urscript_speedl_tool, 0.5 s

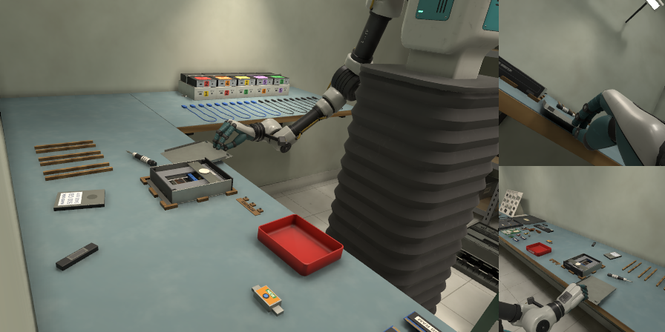R -61 403 1068, -68 57 -46, -47 -82 -32, 0, tips 16 37 124, 24 49 125, 7 51 124, -10 43 56, -22 42 51. Base. Camera 1226, 4 40 92, 100 -9 0

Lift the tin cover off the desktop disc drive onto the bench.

speedl(in_tool([0.001, -0.024, 0.015, 0.00, 0.00, 0.00]), a=5)
rq_move(254)
set_thumb([0.000, 0.000, 0.000])
set_index([0.000, 0.000, 0.000])
set_middle([0.001, 0.003, 0.002])
set_ring([0.000, 0.000, 0.000])
set_little([0.000, 0.000, 0.000])
set_base([0.000, 0.000, 0.000])
